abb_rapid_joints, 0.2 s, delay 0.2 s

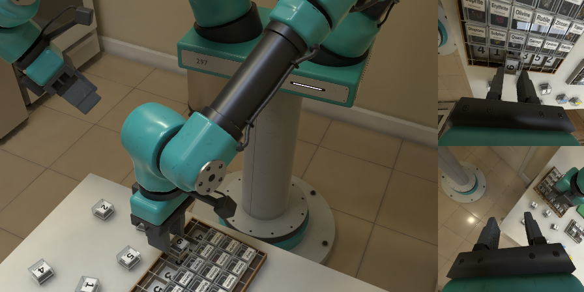R joints -5 39 84 20 69 40, 629 -157 995, -22 60 -77, 70 65 30, 48. L joints -9 60 67 152 -53 -73, 743 42 858, 9 3 -100, 99 -15 9, 27. Camera 1159 309 1488, -68 -29 -67, -39 92 0
T_ROB_R: MoveAbsJ [-4.9,39.5,84.2,19.6,69.3,39.5], vmax, fine, tool0;
T_ROB_R: g_MoveTo 47.7;
T_ROB_L: MoveAbsJ [-9.0,60.4,67.4,152.0,-53.5,-73.2], vmax, fine, tool0;
T_ROB_L: g_MoveTo 26.8;

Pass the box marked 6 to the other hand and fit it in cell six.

T_ROB_L: MoveAbsJ [-8.7,61.4,67.0,151.4,-53.1,-72.9], vmax, fine, tool0;
T_ROB_L: g_MoveTo 0.3;
